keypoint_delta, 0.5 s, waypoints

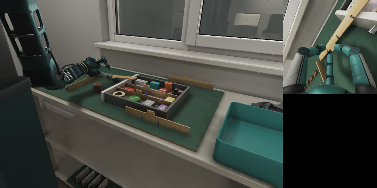R -183 328 957, 59 47 66, -20 88 -44, 27, tips 0 -22 152, 19 11 153, -19 11 153. Base. Camera 407, 0 43 90, 100 -1 0

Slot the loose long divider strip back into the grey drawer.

R511543513500496501504489507t500499500i500500500m500500499 B500500500
